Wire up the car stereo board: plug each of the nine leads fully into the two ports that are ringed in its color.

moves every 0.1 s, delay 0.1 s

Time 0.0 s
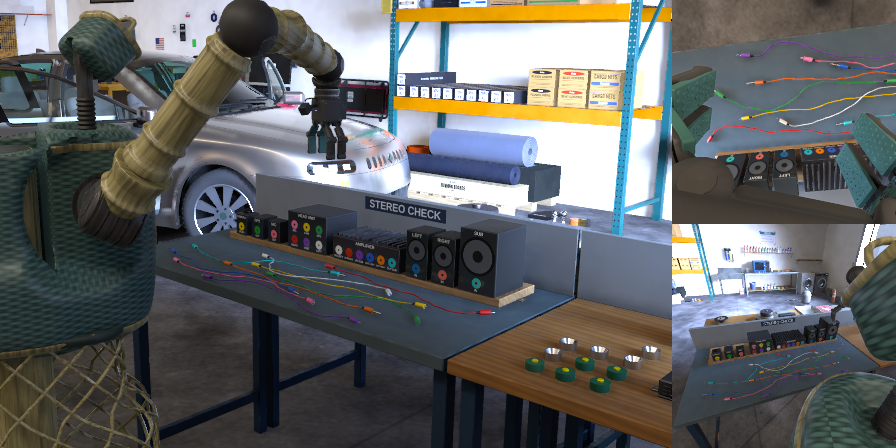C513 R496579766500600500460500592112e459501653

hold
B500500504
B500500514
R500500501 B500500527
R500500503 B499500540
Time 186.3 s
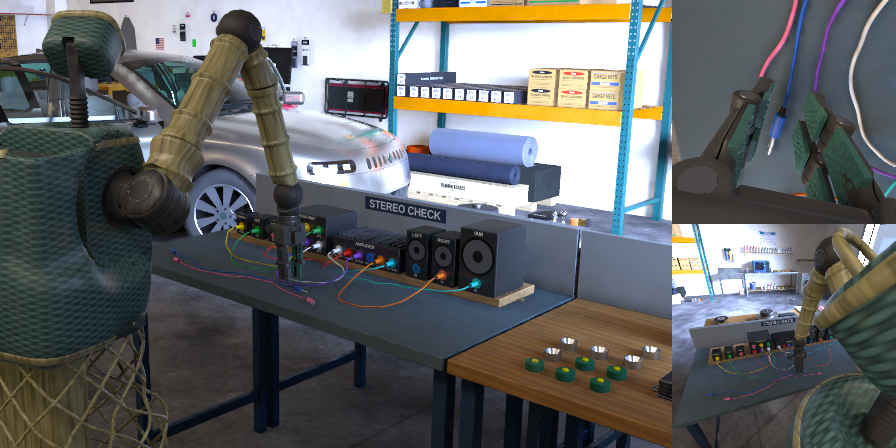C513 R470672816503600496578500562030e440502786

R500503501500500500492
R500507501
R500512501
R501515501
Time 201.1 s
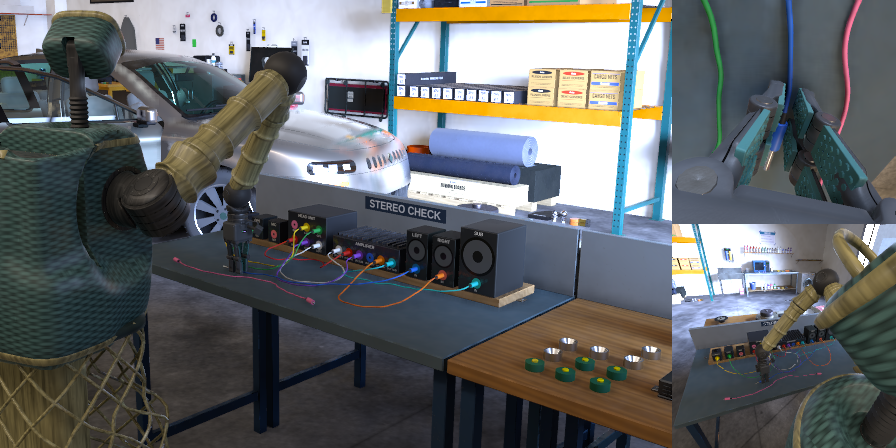C513 R427679857500600499438499422011e468528794

R508481498500507500500e505488485
R513474497500512500500e505484480
R519471495500516500500e507482475
R525472494500518500500e509483473
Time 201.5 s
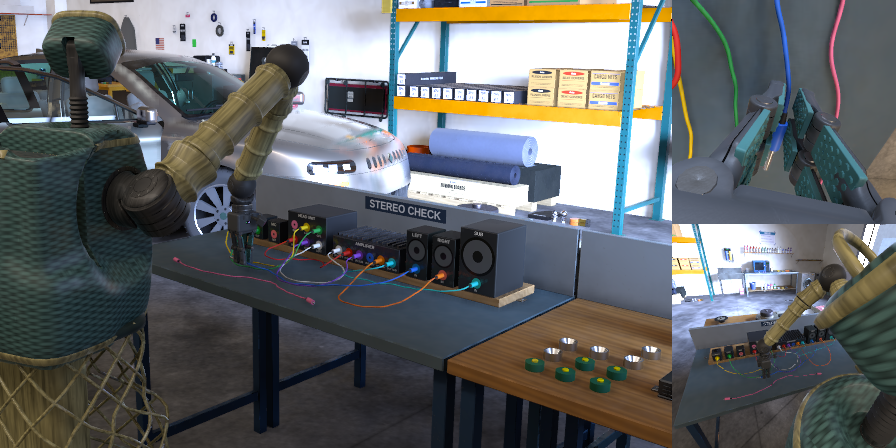C513 R432670856500600500429500430011e470524788

R530477493500518500500e510486473
R534483492500518499500e510489475
R537488491499518499500e510492478
R538491492499518500500e510494480
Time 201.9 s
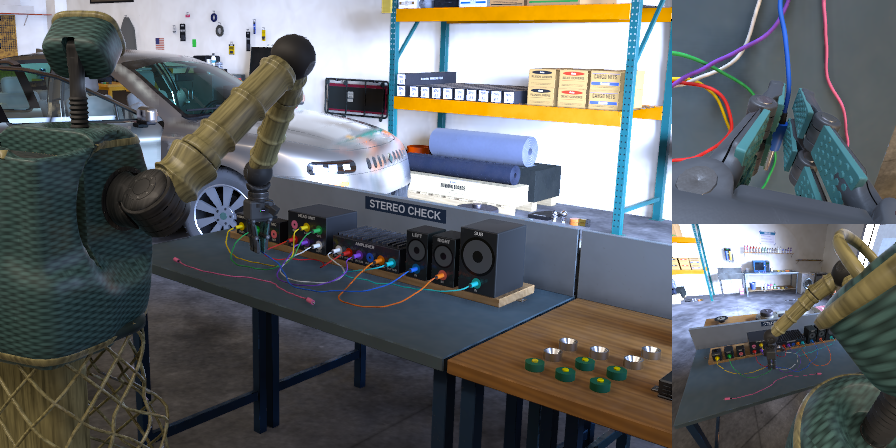C513 R446661853500600500412500452011e475517776

R538495492500518500500e510496482
R538497491500518499500e509497484
R538498491500518499500
R538499491500518499500
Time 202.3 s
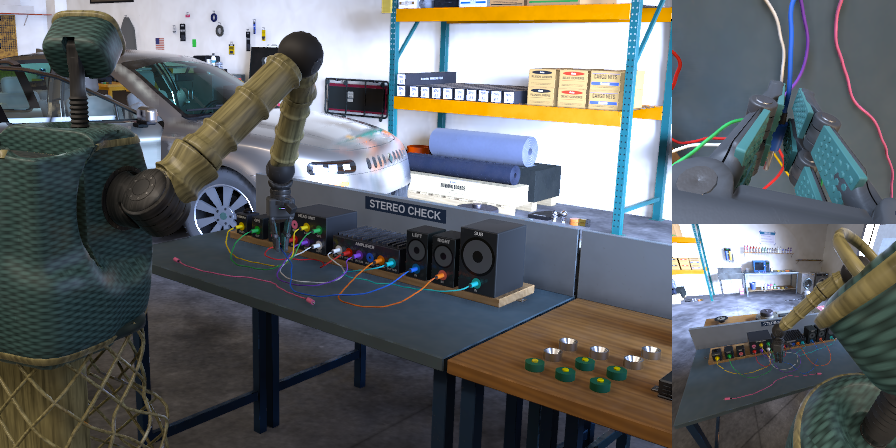C513 R463659849500600500402500478011e479516767

R538500491500518500500
R539500492500518500500
R539500491500518499500e508502488
R538499491500517499500
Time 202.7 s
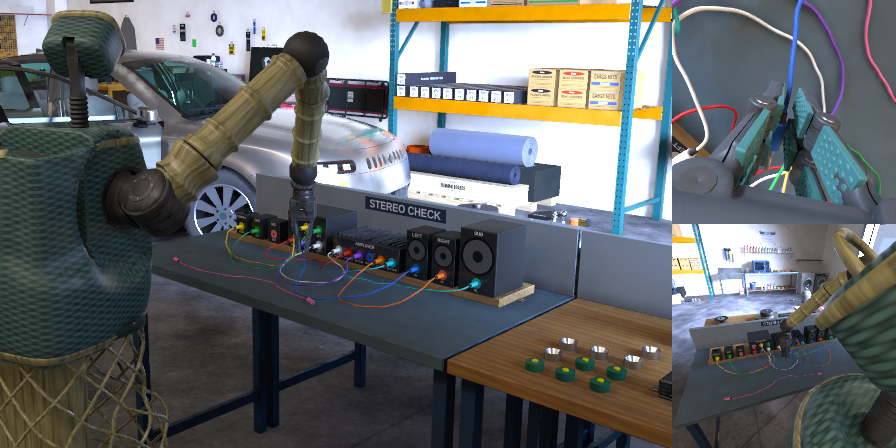C513 R480659845499600500400499506011e483516761

R538499491500517499500
R538499491499518499500
R538500492499518500500
R538501492500518500500
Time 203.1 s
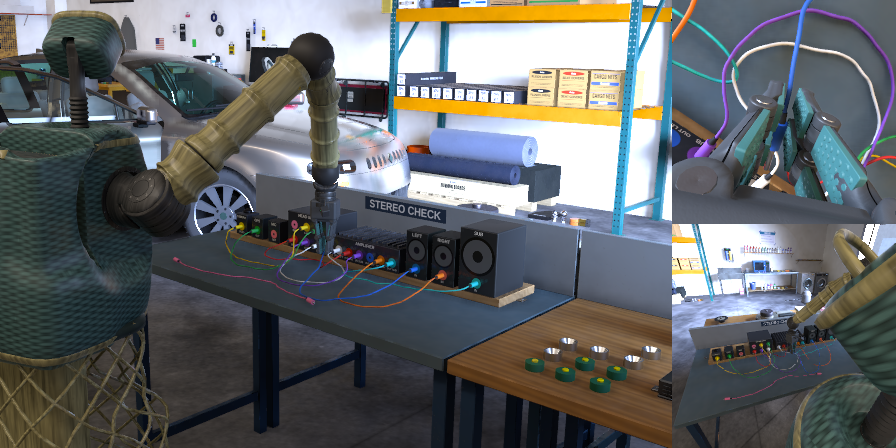C513 R497658841500600500405500533011e486516757

R538504491500518499500e509506494
R537507492500518499500
R530514494500517499500
R521520497500515499500
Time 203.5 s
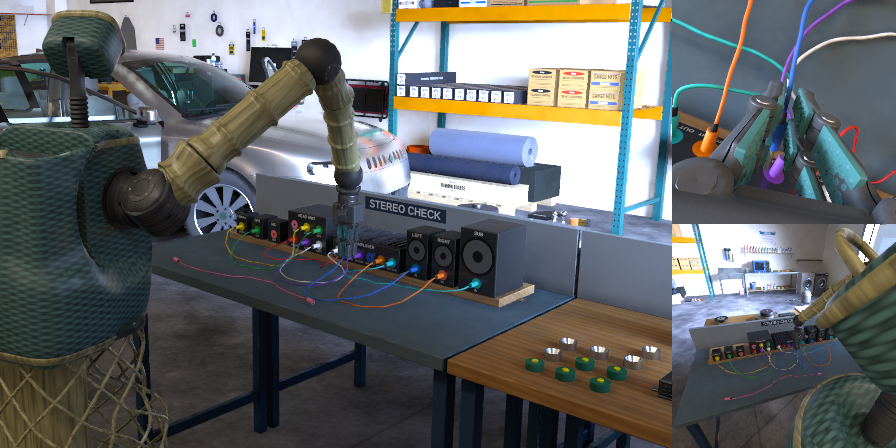C513 R514661838500600500418500557011e491520754

R511518500500510499500
R503513501500506500500
R499506500500503500500
hold
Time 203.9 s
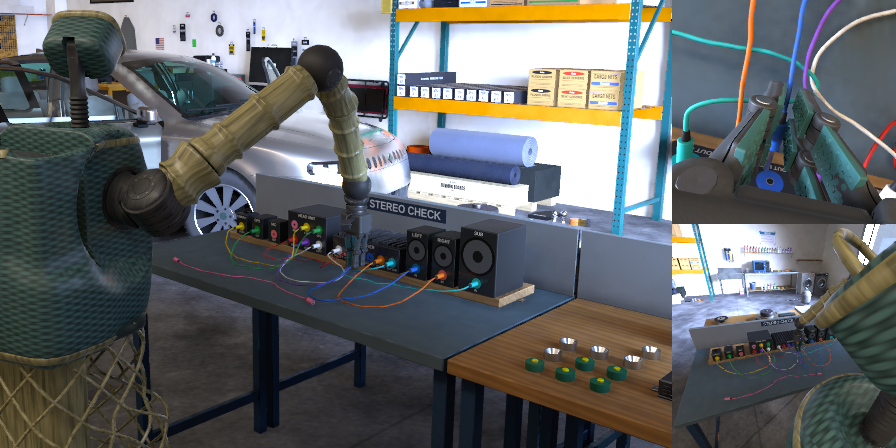C513 R518668837500600500427500568011e492524758

hold
hold
hold
R499498502
R499497504
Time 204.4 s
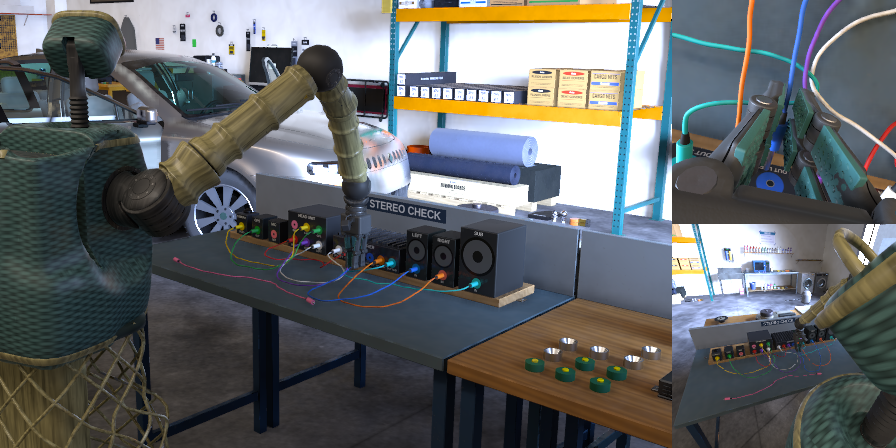C513 R518668837500600500427500568011e492524759

R499497506
R498497506
R498497505
R500498504
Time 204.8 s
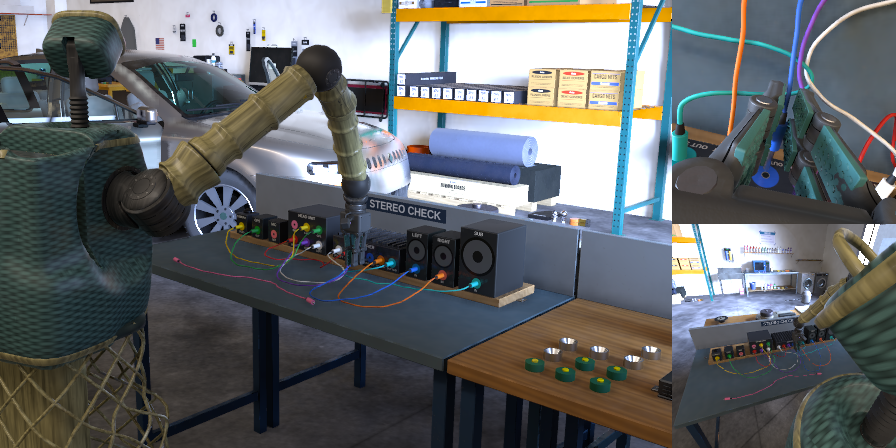C513 R517667840500600500427500568011e491524760

R502499504
R503500504
R504500504
R504500504
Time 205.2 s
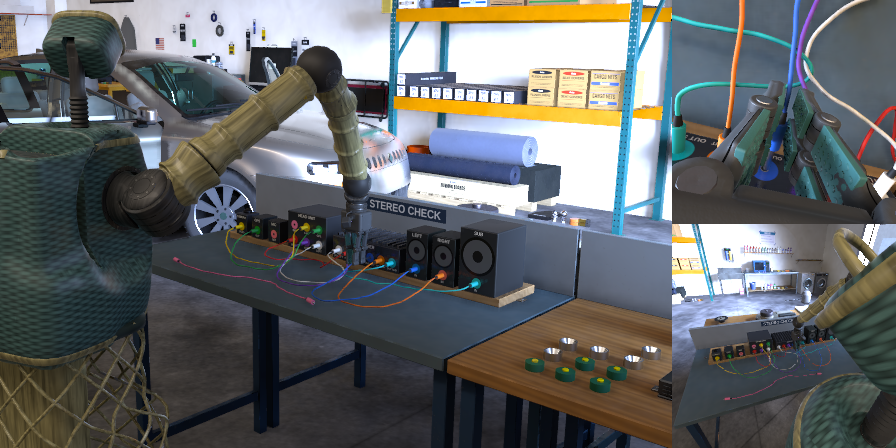C513 R518667841500600500427500568011e491524761

R503500504
R503500504
R503499504
R503499504
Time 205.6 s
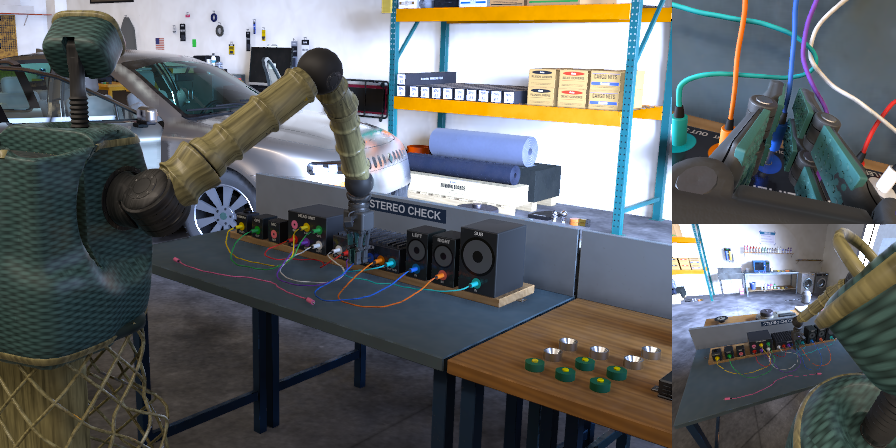C513 R520667843500600500427500568011e492525762

R504500505
R504500505
R503500505
R504500505
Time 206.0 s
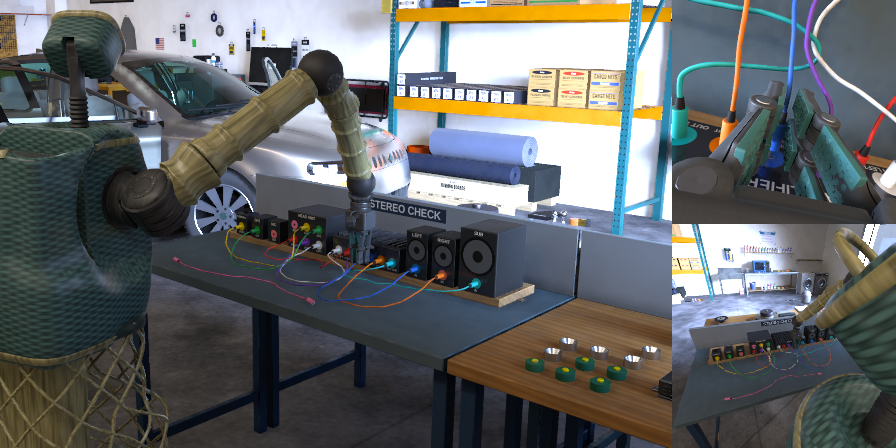C513 R522667844500600500427500568011e492527763

R505500506
R505500507
R505500507
R505500506e503505500
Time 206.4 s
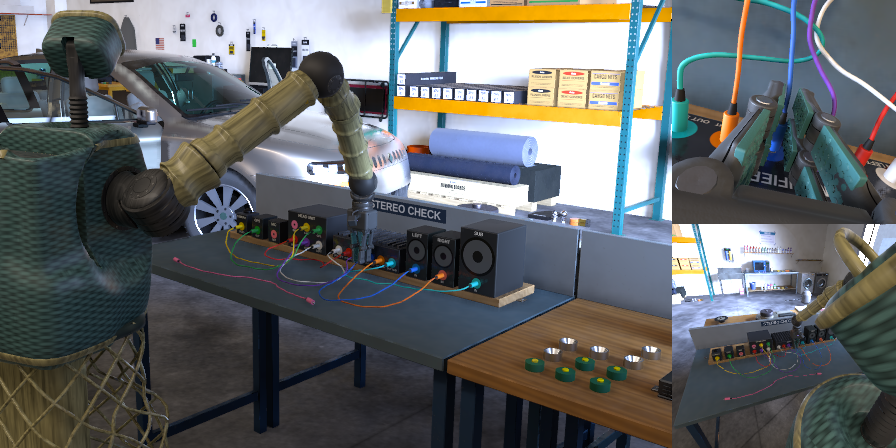C513 R523667846500600499427500568011e493528763

R505500506
R506500507
R507500508
R509500510
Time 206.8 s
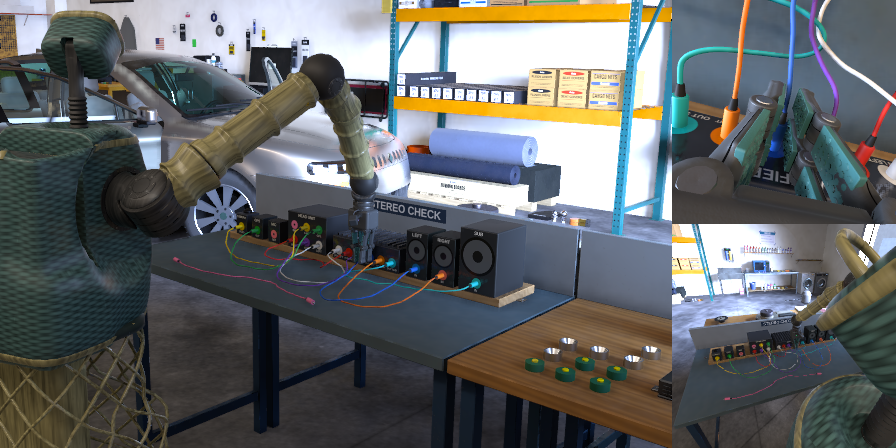C513 R524667846499600499427500568011e494529764

R510500512
R501502502500500500500
R501501502501500499500
hold
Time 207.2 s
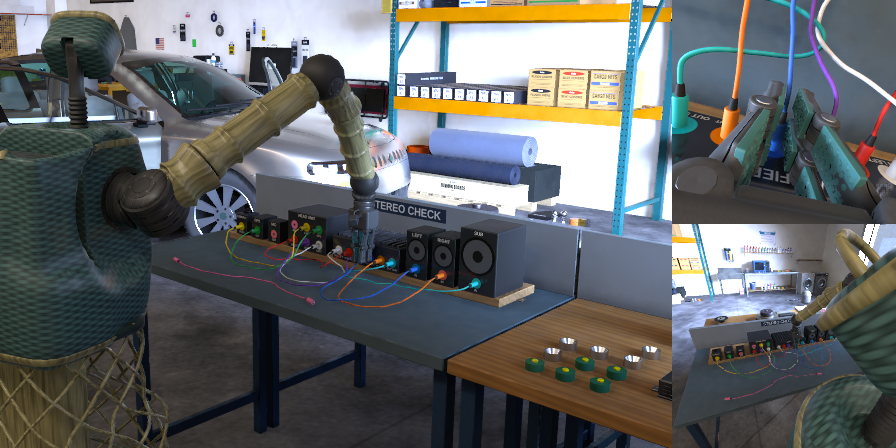C513 R524667847499600499427500568011e494530764

hold
hold
hold
R499500502502499499500
R498500500
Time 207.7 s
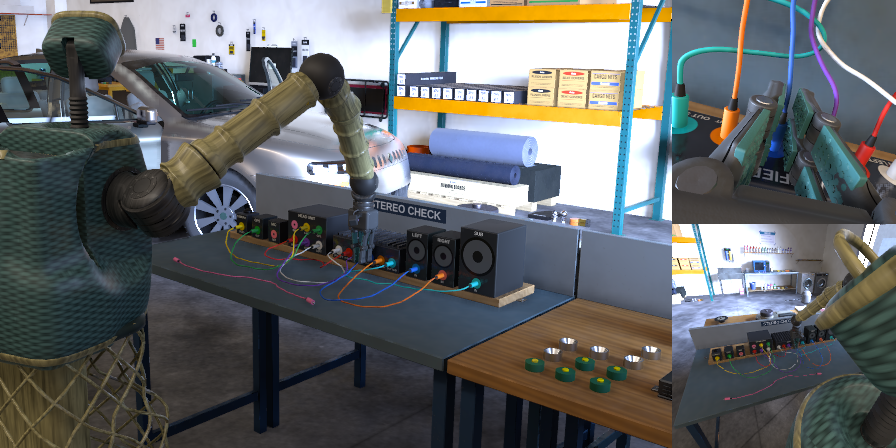C513 R523667847499600499427500568011e493529764

hold
R498499500500500500500
hold
hold
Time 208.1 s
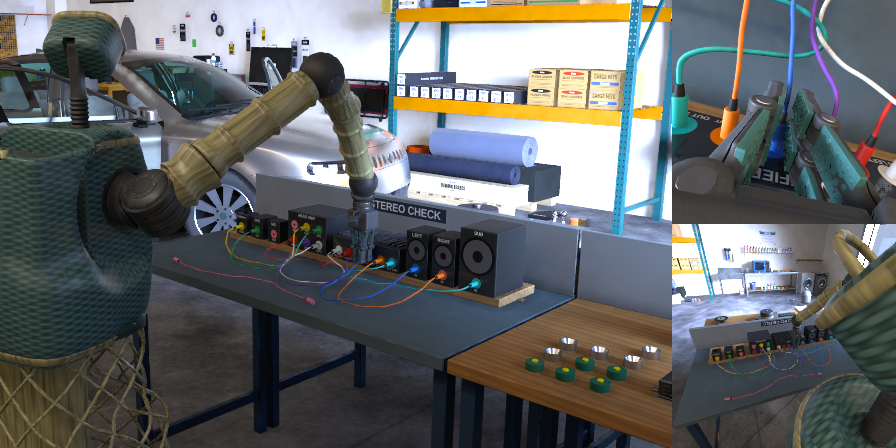C513 R523667846500600500427500568011e493528763

R498499500500499500518
hold
hold
hold
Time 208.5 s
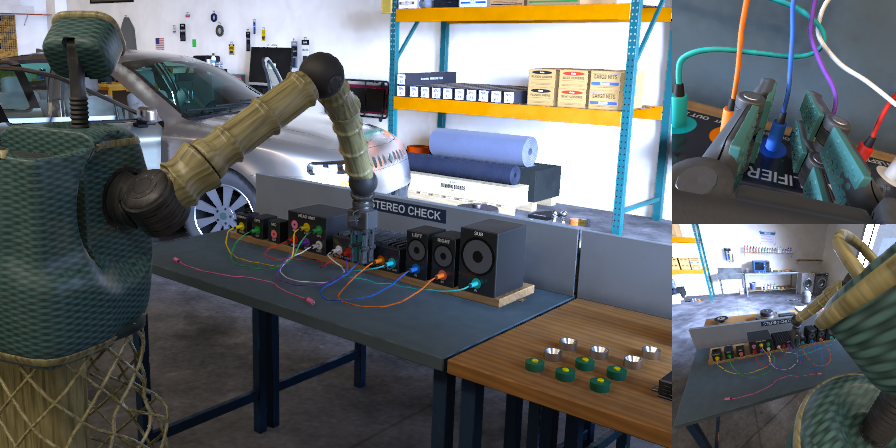C513 R523667846500600500427500568030e493528763

R499499499
R497496497
R494492493500502500500
R490488489500506500500
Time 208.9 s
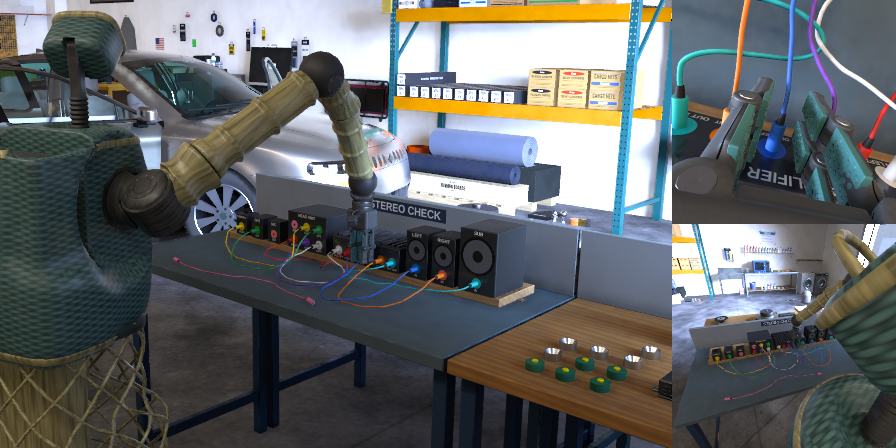C513 R523666846500600500426500568029e492527763

R488487485500511500500
R486490482500515500500
R485493480500518500500
R485495480500519500500e485481495
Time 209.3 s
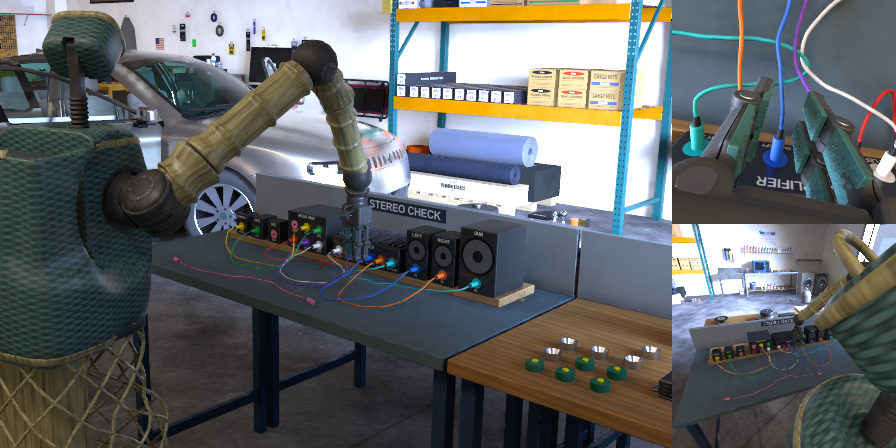C513 R518662840500600500438500578029e488520760

R485496479499519500500e485483496
R485498479499519500500
R485500479500519500500
R485501479500519500500
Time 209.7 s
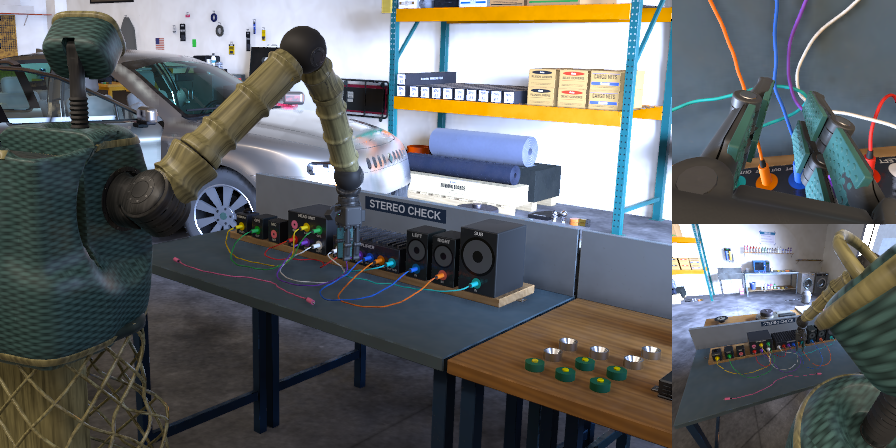C513 R511660830500600500463500593029e480512758

R486500479499519500500
R486501478499519500500
R485502479500519500500
R485503479500519500500
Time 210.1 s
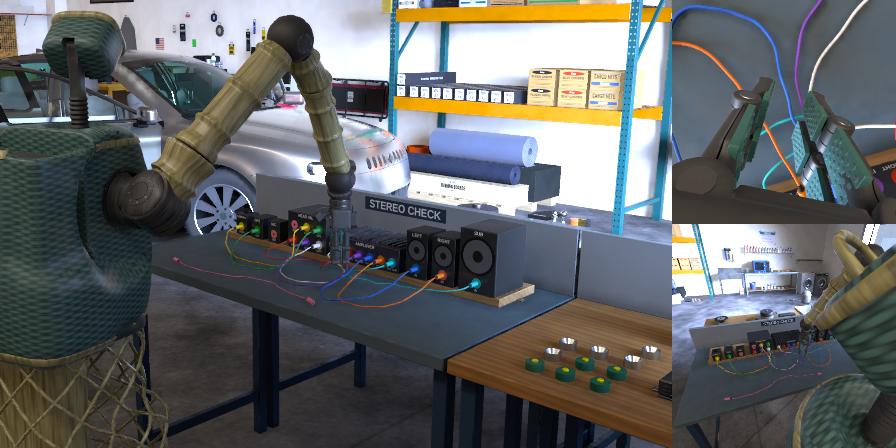C513 R505661821500600500492500600029e473505759

R486503479499519500500
R486503479499519500500e489492501
R485504479500519500500e490493500
R485505479500519501500e488493503
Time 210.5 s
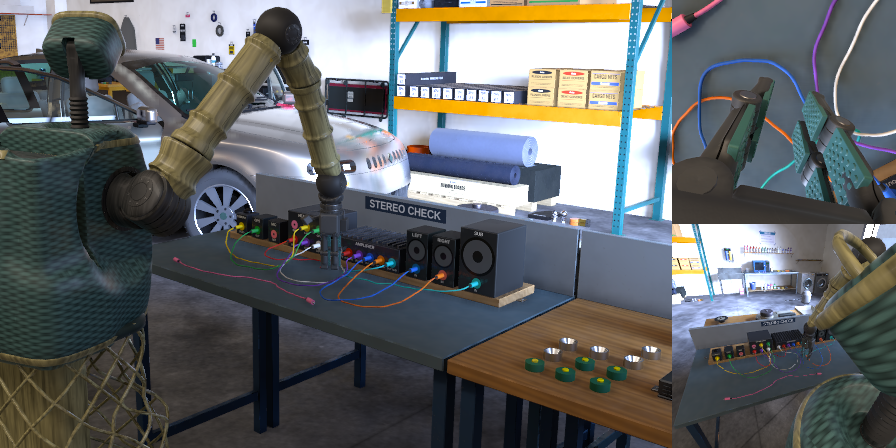C513 R499662812501600500521500598029e466501761

R486504479500519500500e488494504
R486504480500519500500e488494504
R486505479500518500500e490496505
R486506479499519500500e491497504
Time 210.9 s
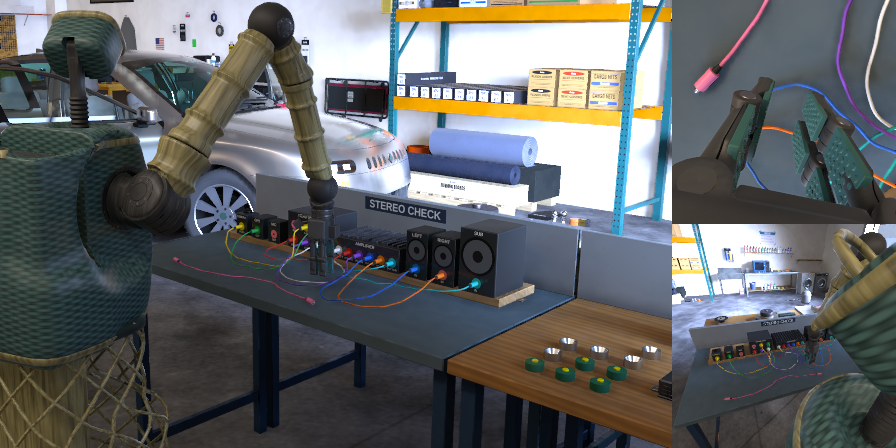C513 R493664802500600500548500588029e461498762

R486507479499519500500e492498505
R486508480500519500500e494500505
R487509481500518500500e497501505
R488511482500518500500e500503506
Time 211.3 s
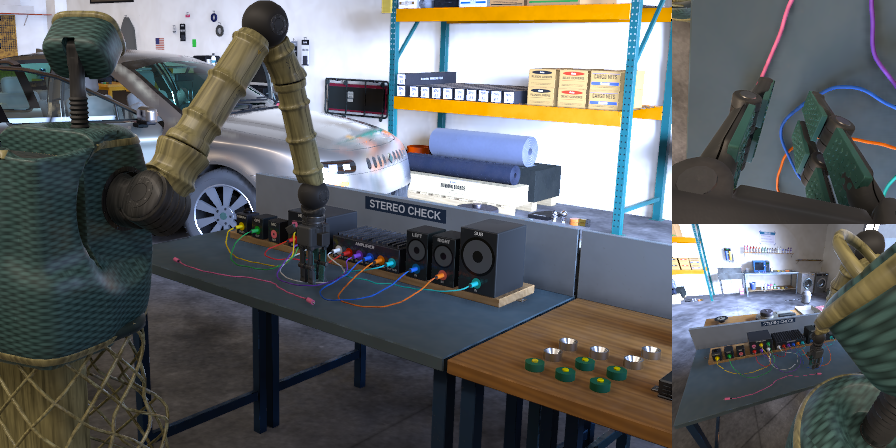C513 R487668793500600500572500570029e458497764

R491510486500515500500e502504506
R494508491500510500500e502504505
R496505495499505501500
hold
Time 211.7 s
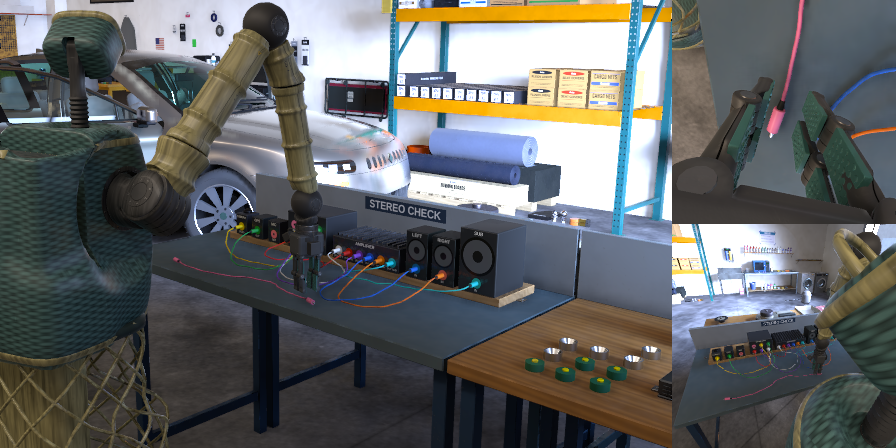C513 R483672787500600500585500552029e458499766

R500500500500500500500
hold
hold
R500502501500500500492
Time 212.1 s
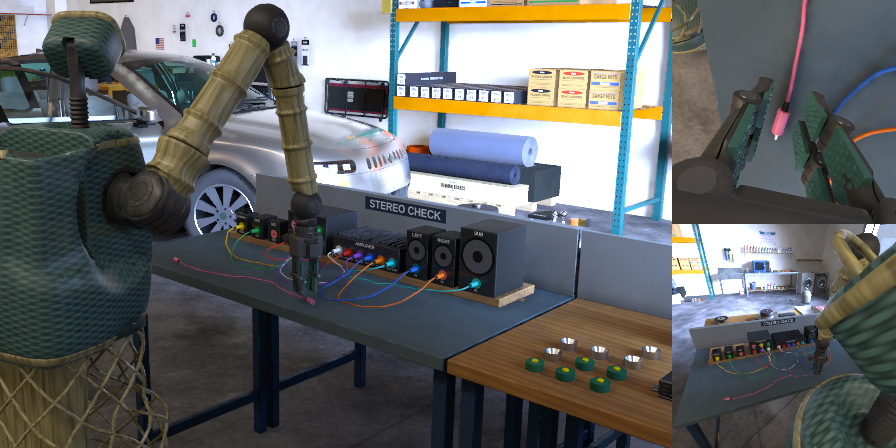C513 R482673786500600500586500551029e458499766

R500506501
R501512501
R501515501500500499500
R500512501
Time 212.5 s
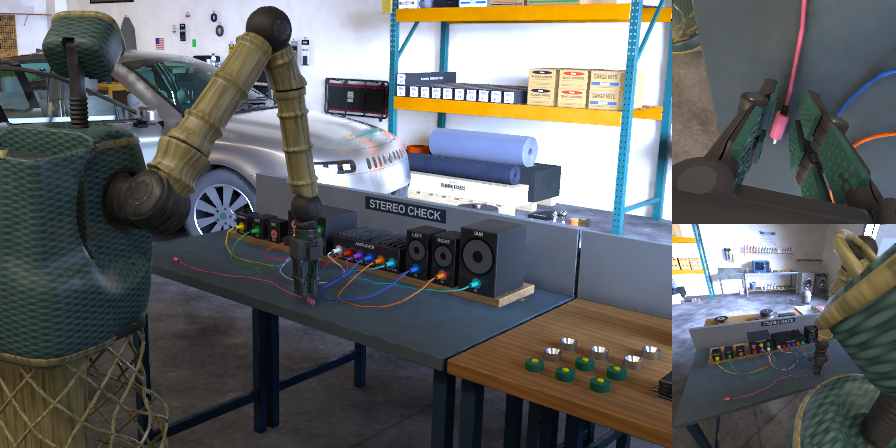C513 R483675787500600500586500551021e460501768

R499508500
hold
hold
R500501500
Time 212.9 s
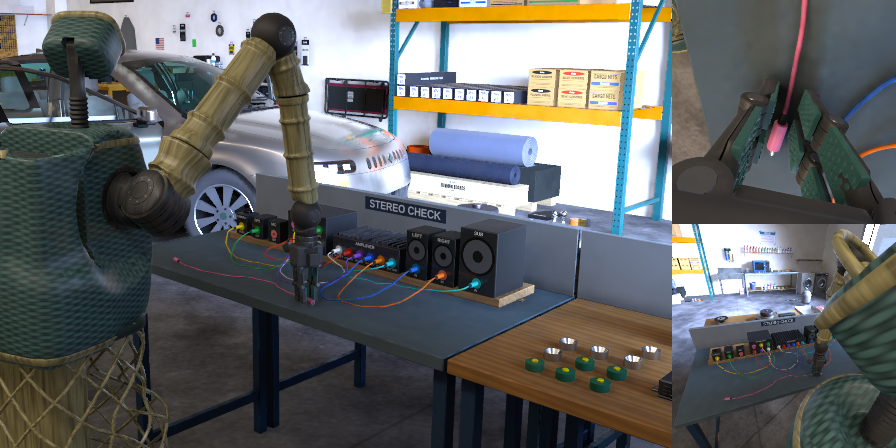C513 R483679787500600500586500551021e462504771

R500500500500500500478
hold
hold
hold
